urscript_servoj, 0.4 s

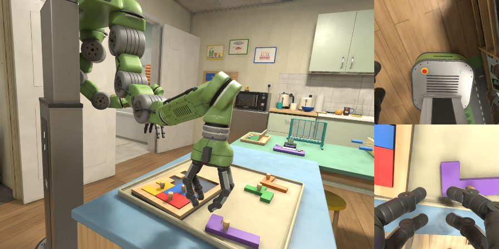R joints 91 17 36 58 121 140 99, 54 -706 76, -8 -2 -100, 41 -91 -2, 23, tips 18 -19 147, 18 20 146, -18 19 146, -18 -19 146. L joints -26 -32 68 74 126 141 -119, 384 50 47, 0 0 -100, 0 -100 0, 126, tips 18 74 147, 18 -74 147, -18 -74 147, -18 74 147. Torso joints 665. Base. Camera -288 -1004 331, 65 74 -17, 75 -65 7
servoj([1.5851, 0.2887, 0.6310, 1.0047, 2.1152, 2.4500, 1.7309]) # right
rq_move(209) # right
set_thumb([0.018, -0.019, 0.147]) # right
set_index([0.018, 0.020, 0.146]) # right
set_middle([-0.018, 0.019, 0.146]) # right
set_ring([-0.018, -0.019, 0.146]) # right
servoj([-0.4453, -0.5633, 1.1803, 1.2897, 2.1940, 2.4545, -2.0746]) # left
rq_move(0) # left
set_thumb([0.018, 0.074, 0.147]) # left
set_index([0.018, -0.074, 0.147]) # left
set_middle([-0.018, -0.074, 0.147]) # left
set_ring([-0.018, 0.074, 0.147]) # left
set_torso([0.665])
set_base([0.000, 0.000, 0.0000])

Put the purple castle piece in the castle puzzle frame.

servoj([1.6099, 0.5695, 0.4090, 0.8212, 2.3273, 2.2534, 2.1625]) # right
set_thumb([0.018, -0.020, 0.147]) # right
servoj([-0.4439, -0.5693, 1.1961, 1.2862, 2.1830, 2.4682, -2.0864]) # left
set_torso([0.661])
set_base([0.000, 0.000, 0.0001])
